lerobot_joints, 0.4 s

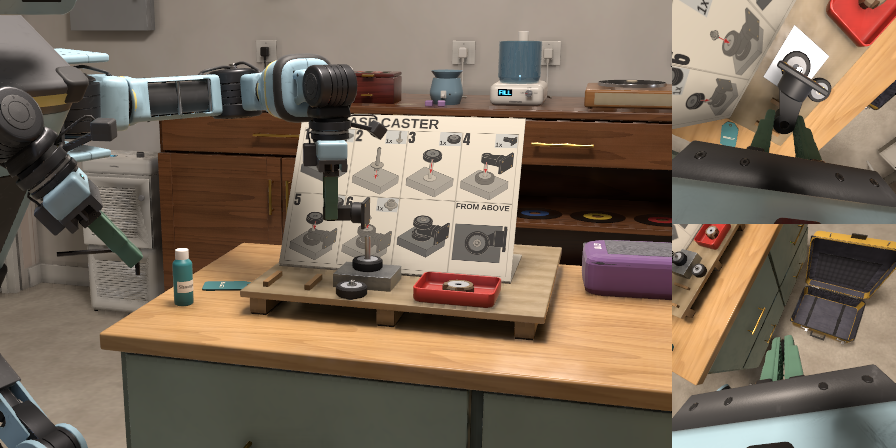R joints 152 36 -114 122 -106 40 47, 515 -38 872, 41 49 -77, 76 -65 0, 4. L joints 122 79 -81 105 91 -95 64, 471 463 830, 1 -1 -100, 62 -78 1, 26. Torso joints 269. Base. Camera 1309 -791 1154, -54 81 -23, 84 55 -1
{"right_j1.pos": 151.7, "right_j2.pos": 35.7, "right_j3.pos": -114.5, "right_j4.pos": 122.4, "right_j5.pos": -105.6, "right_j6.pos": 40.4, "right_j7.pos": 47.4, "right_grip.pos": 4, "left_j1.pos": 122.2, "left_j2.pos": 78.6, "left_j3.pos": -80.6, "left_j4.pos": 104.6, "left_j5.pos": 91.4, "left_j6.pos": -95.4, "left_j7.pos": 64.4, "left_grip.pos": 24, "t1.pos": 269.2, "forward.pos": 0.0, "left.pos": 0.0, "turn_left.pos": 0.0}

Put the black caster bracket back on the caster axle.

{"right_j1.pos": 151.7, "right_j2.pos": 35.8, "right_j3.pos": -114.5, "right_j4.pos": 122.5, "right_j5.pos": -105.6, "right_j6.pos": 40.4, "right_j7.pos": 47.4, "right_grip.pos": 0, "left_j1.pos": 120.0, "left_j2.pos": 71.6, "left_j3.pos": -79.9, "left_j4.pos": 88.8, "left_j5.pos": 88.6, "left_j6.pos": -94.5, "left_j7.pos": 58.8, "left_grip.pos": 16, "t1.pos": 269.7, "forward.pos": 0.0, "left.pos": 0.0, "turn_left.pos": 0.0}
